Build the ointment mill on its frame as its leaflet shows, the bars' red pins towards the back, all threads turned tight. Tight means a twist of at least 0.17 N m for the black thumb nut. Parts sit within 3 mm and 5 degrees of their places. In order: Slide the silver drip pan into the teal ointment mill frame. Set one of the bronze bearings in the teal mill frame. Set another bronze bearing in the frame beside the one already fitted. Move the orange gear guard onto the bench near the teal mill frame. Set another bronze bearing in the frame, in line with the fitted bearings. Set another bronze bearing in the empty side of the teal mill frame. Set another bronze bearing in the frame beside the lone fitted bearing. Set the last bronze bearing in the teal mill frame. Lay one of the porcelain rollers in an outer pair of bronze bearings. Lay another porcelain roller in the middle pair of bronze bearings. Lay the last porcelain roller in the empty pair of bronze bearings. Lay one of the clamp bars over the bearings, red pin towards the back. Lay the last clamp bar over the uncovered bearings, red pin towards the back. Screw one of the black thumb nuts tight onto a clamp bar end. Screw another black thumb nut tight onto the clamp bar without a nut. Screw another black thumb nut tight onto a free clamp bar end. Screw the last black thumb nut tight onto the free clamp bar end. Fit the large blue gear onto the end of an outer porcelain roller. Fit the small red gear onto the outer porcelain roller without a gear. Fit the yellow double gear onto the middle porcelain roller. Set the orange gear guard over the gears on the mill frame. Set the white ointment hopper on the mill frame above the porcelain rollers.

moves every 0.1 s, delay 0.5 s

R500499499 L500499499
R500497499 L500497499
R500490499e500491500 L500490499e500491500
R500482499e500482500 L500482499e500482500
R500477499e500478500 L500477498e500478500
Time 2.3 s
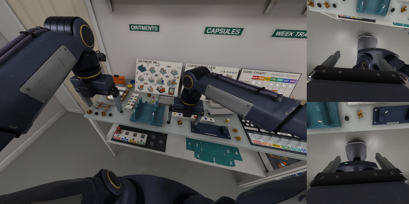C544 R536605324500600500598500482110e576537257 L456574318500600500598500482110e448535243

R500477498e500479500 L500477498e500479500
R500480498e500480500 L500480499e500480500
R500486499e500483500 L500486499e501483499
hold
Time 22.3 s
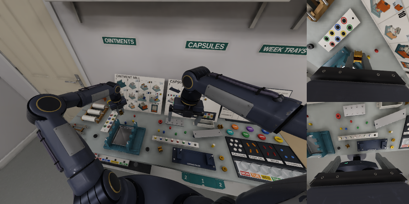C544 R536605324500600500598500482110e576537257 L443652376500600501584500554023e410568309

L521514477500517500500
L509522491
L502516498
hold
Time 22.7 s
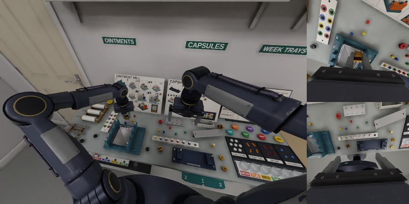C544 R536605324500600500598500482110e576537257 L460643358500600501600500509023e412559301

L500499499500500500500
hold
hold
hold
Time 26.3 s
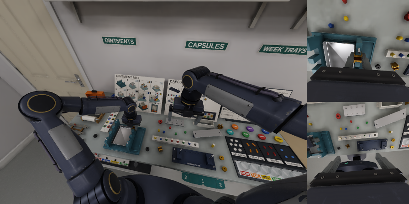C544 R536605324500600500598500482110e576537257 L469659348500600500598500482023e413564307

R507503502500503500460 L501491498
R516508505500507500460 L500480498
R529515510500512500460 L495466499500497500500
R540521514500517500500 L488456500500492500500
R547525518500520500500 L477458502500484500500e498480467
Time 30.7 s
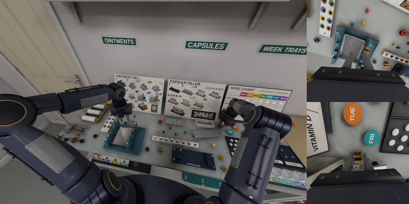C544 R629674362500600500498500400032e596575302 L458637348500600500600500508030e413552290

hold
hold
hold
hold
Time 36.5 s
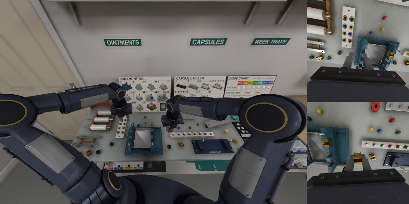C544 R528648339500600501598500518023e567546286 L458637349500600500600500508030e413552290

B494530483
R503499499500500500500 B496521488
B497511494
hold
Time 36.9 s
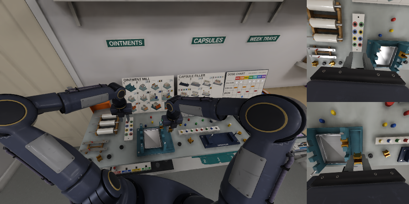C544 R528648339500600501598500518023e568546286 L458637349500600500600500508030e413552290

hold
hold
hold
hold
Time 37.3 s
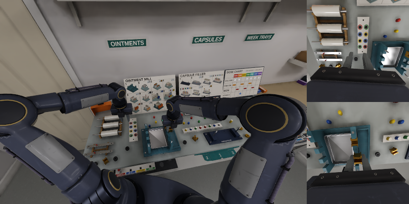C544 R528648339500600500598500518023e568546286 L459637349500600500600500508030e414552290

L500499498
hold
hold
hold
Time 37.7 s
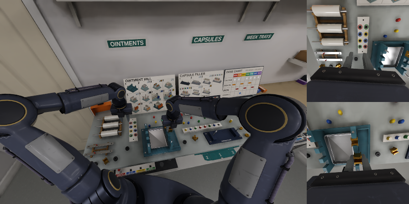C544 R528648339500600500598500518023e567546285 L458637349500600500600500508030e413552290

R498503500
R496507500
R497505500
hold
hold
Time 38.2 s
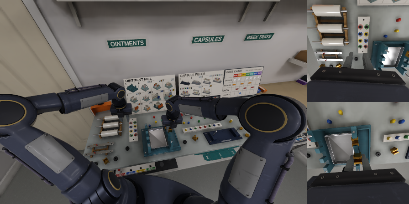C544 R528648339500600500598500518023e567546286 L458637348500600500600500508030e413552290

hold
R500500499
R500501499
R500502498499500500500
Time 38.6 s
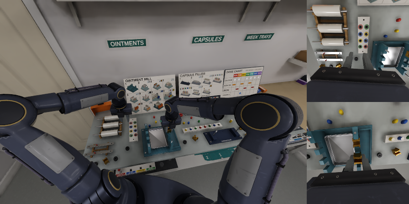C544 R526650339500600500598500518023e566547287 L458637348500600500600500508030e413552289

R501503498
R501504498
R501505498
R500505499
R500505499
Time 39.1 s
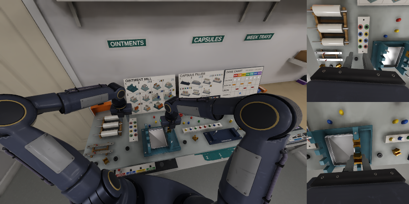C544 R526650339500600500598500518023e566547287 L458637348500600500600500508030e413552290

R501505499
R501504499
R501504499
R501505499
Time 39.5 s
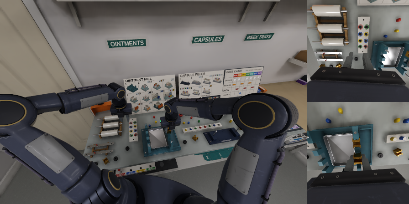C544 R526652339500600499598500518023e565548288 L458637348500600500600500508030e413552290

R500505499
R500504499
R501504498
R501504498
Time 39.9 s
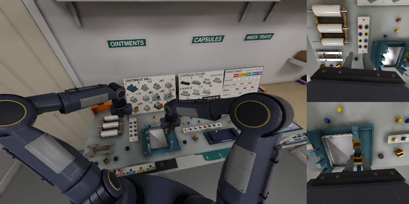C544 R526655339500600499598500518023e565549290 L458637348500600500600500508030e413552290

R501503499
R500502499
hold
hold
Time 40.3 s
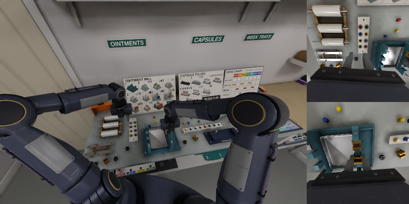C544 R526657339500600499598500518023e564550291 L458637348500600500600500508030e413552289

R500501499500500501510
R501501498500500501507
hold
hold
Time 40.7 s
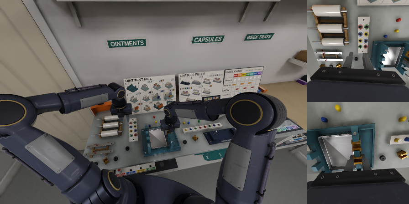C544 R526659339500600500598500518023e564550292 L458637348500600500600500508030e413552290

hold
R500500499
R500499499
hold
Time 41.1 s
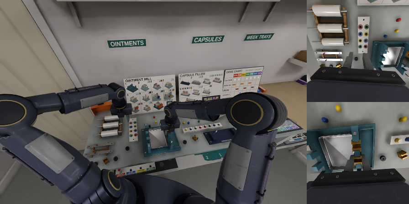C544 R526659339499600500598501518023e564550292 L458637348500600500600500508030e413552290

hold
R501490499 L494500504501495500494
R503480499500501499500 L486501512502488500500
R516474496500503499500 L473503522503478501500
R531474492500506500500 L463504532504469502500
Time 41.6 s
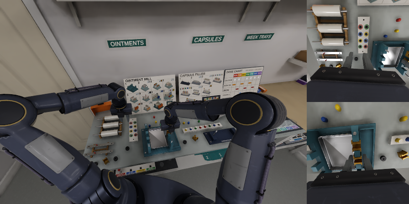C544 R526659339499600499598501518030e564550292 L458637348500600500600500508030e413552290

R547476488500510500500 L457504538505463502500
R555481485500511500500 L455504539505462503500e494513517
R559483484500512500500 L452505539504461504500e494517522
R559483484500512500500 L451506539504461505500e498518525
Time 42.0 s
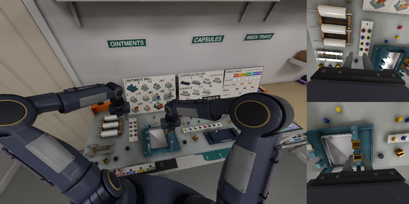C544 R527654339500600499599500517030e565549290 L453637352500600502598500520027e413552289

R557483485500512499500 L452505539504461505500e501520529
R553485486500511499500 L452505539503461505500e503524533
R538489489500508500500 L452505538502461506500e506530537
R525493493500505500500 L453505537501462506500
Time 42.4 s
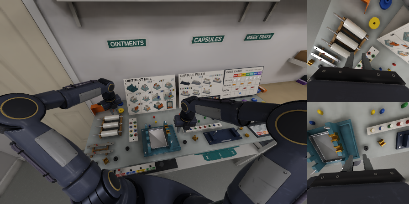C544 R548644334500600500600500502030e575543277 L434640369494600506573500569024e411556295

R512496497 L461505531500468505500
L470505524500474504500
L476504519500479504500
L487501510500489503500
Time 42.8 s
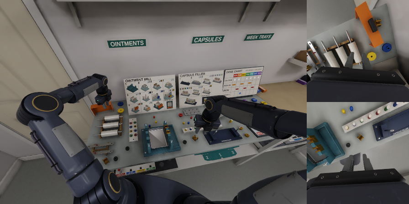C544 R571637328500600500599500485030e583540262 L412643387484599503521500598024e411565307

hold
hold
L501499498501500500500
L500500499
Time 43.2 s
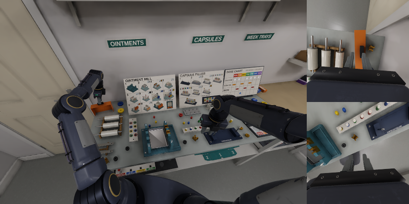C544 R576636327500600500598500482030e584540258 L396645399478597494476501597024e416580323

hold
L501500499
L501502499
L501505499
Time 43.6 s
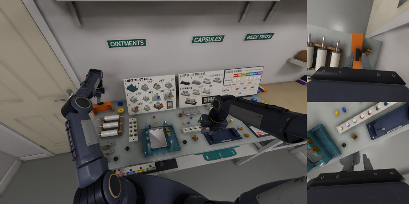C544 R576636327500600500598500482030e584540258 L394645401477597493469500595024e418586328

L501510499
L502513499
L501511499
L501506499
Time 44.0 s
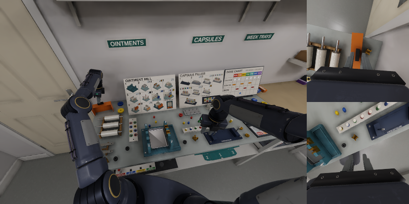C544 R576636327500600500598500482030e584540258 L394646401477597493469500595024e418586328

L501502498
hold
L500499499
L500499499500500500476
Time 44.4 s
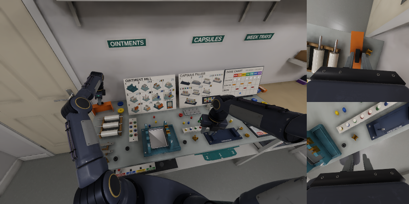C544 R576636327500600500598500482030e584540258 L394651401477597493469500595024e418587328

hold
hold
hold
hold
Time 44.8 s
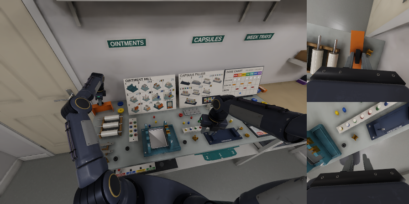C544 R576636327500600500598500482030e584540258 L394652401477597493469500595024e418587328

hold
hold
hold
L501490499
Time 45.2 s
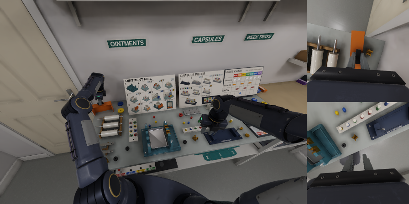C544 R576636327500600500598500482030e584540258 L394652401477597493469500595014e418588328

L501478499
L502462498
L506450498
L517449497500502500500
L530454496500504500500
L543464495500505501500e512478494
L553470494500506500500e512478492
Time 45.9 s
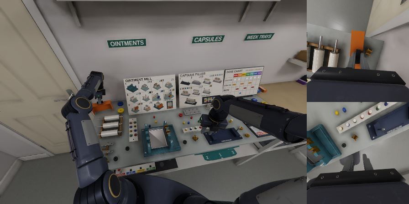C544 R576636327500600500598500482030e584540258 L394648401477597493469500595014e419586328

L557478493500507500500
L558486493500507500500
L560494493500507500500
L561500493500507500500
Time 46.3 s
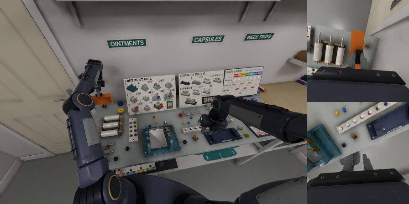C544 R576636327500600500598500482030e584540258 L401628401477597493472500596014e424579327

L562505493500507499500e517497503
L562506493500508499500e519500506
L561507493500508500500e523502507
L561507493500507500500e526503509
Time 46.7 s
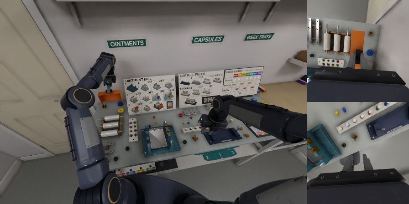C544 R576636327500600500598500482030e584540258 L425618399476597496482500598014e430569323

L563507493500508499500e530505510
L562506493500508500500e532507510
L561507493500507500500e535510510
L562507493500507500500
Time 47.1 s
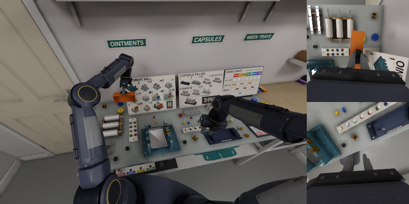C544 R576636327500600500598500482030e584540258 L455620396476597499495500600014e440567325

L561507493500508499500
L562507493501508499500
L560507494501507500500
L560508493500507500500
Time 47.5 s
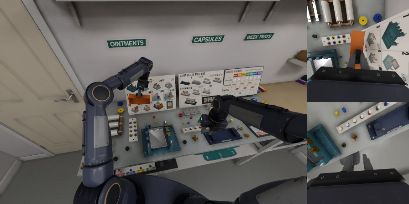C544 R576636327500600500598500482030e584540258 L483624393475597501506500600014e454570329

L549515494500506500500
L534524496501505500500
L517534497e511519506
L504537499
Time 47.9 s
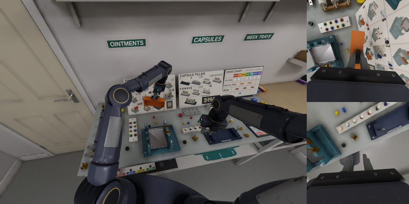C544 R576636327500600500598500482030e584540258 L510628391476597504518500598014e474576330

L498531499
L498520499
L499508499
hold
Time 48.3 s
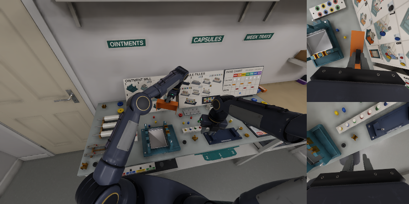C544 R575636327500600500598500482030e583540258 L529636389476597507526500597014e487585331

hold
hold
hold
L498498499
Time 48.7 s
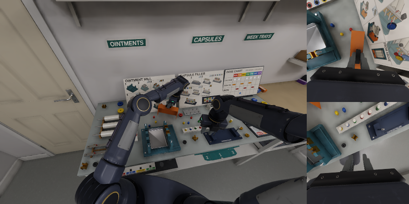C544 R576636327500600500598500482030e584540258 L530649389476597507526500597014e485587332

hold
L498498499
hold
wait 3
L499500499
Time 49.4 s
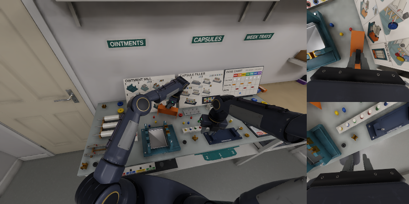C544 R576636327500600500598500482030e584540258 L530648389476597507526500597014e485587332

L499502499
L499503498
L499504498
L498504499
L498504499499500500500
L499504498
L499503498
